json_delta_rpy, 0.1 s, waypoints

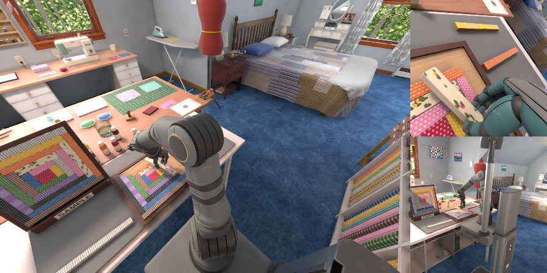R 440 -68 71, -7 27 -96, 25 -93 -28, 18, tips 13 24 104, 20 54 105, 6 54 105. Base. Camera -4 99 670, 49 -52 -70, -73 -69 0

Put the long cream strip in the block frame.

{"arm": {"position": {"x": 4.6, "y": -50.3, "z": -4.1}, "rotation": {"roll": 1.7, "pitch": 0.4, "yaw": -10.5}, "grip": 0.04, "thumb": {"thumb_x": 0.9, "thumb_y": 10.5, "thumb_z": -2.8}, "index": {"index_x": -0.9, "index_y": -5.9, "index_z": -1.7}, "middle": {"middle_x": -0.3, "middle_y": -4.7, "middle_z": -1.8}}, "base": {"forward": 0.0, "left": -0.2, "turn_left": 0.0}}
